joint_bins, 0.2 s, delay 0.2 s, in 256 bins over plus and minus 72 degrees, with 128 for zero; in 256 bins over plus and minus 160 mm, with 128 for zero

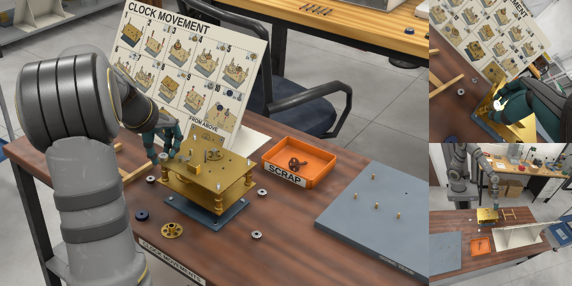R joints -71 15 -25 109 -36 38 75, 411 289 118, -1 -1 -100, 100 -4 -1, 22, tips 13 21 105, 20 56 105, 5 56 106. Torso joints 532. Base. Camera -143 -296 702, 63 52 -57, 63 -78 -1

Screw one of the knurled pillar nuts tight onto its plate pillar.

161 127 155 129 170 122 60 69 128 128 128 128 128 128 128 128 128 128 128 128 128
